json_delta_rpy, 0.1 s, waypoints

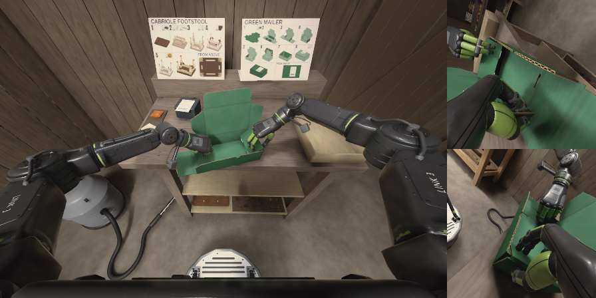R 539 -155 921, 0 9 -100, -23 97 9, 30, tips 15 29 123, 24 73 125, 6 75 124, -10 40 63, -22 39 56. L 541 84 879, 44 -2 -90, 3 100 0, 0, tips 14 -33 124, 22 -44 123, 5 -46 122, -10 -44 56, -22 -42 51. Base. Head 0 49. Camera 97 0 1408, 66 0 -75, 0 -100 0

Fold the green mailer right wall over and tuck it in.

{"right": {"position": {"x": 0.7, "y": 1.5, "z": -0.1}, "rotation": {"roll": 3.5, "pitch": 1.6, "yaw": -0.5}, "grip": 0.15, "thumb": {"thumb_x": 0.0, "thumb_y": 1.6, "thumb_z": -0.3}, "index": {"index_x": -0.9, "index_y": -3.4, "index_z": -0.9}, "middle": {"middle_x": 0.3, "middle_y": -2.4, "middle_z": 0.2}, "ring": {"ring_x": -0.1, "ring_y": 0.2, "ring_z": 0.3}, "little": {"little_x": 0.6, "little_y": 0.5, "little_z": 0.4}}, "left": {"position": {"x": -2.2, "y": 2.0, "z": -13.2}, "rotation": {"roll": 0.1, "pitch": 1.3, "yaw": -0.8}, "thumb": {"thumb_x": 7.1, "thumb_y": -40.5, "thumb_z": -21.9}, "index": {"index_x": -5.4, "index_y": 15.6, "index_z": -8.7}, "middle": {"middle_x": -0.8, "middle_y": 12.1, "middle_z": -8.3}, "ring": {"ring_x": -0.1, "ring_y": 0.5, "ring_z": 0.9}, "little": {"little_x": 0.7, "little_y": 0.8, "little_z": 0.0}}, "base": {"forward": 0.1, "left": 0.1, "turn_left": 0.0}, "head": {"pan": 0.3, "tilt": -0.7}}
